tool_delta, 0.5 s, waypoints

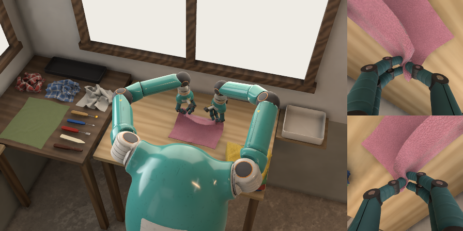R 182 1560 1346, -4 100 6, -51 -7 86, 0, tips 0 -7 143, 12 10 145, -12 9 145. L 29 1557 1398, 7 100 2, -92 7 -37, 2, tips 0 9 143, 12 -12 145, -12 -9 145. Base. Camera 2407, -2 75 66, 100 2 0

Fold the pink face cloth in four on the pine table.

R544475510500499505500t500516492i500485493m500485493 L527534510500500505498t500484492i500515494m500512495 B500500500
